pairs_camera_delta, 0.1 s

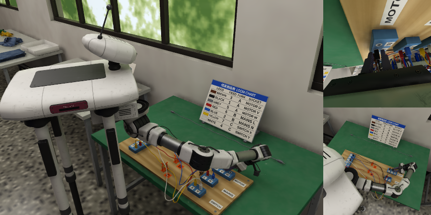R 352 320 1510, -63 45 64, -46 45 -77, 21. Base. Camera 1080, -5 -88 -48

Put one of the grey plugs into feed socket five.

position x=+5 y=-8 z=-7 rotation rx=-0.1 ry=+0.0 rz=+0.0 | base forward=+0 left=+0 turn_left=+0.0
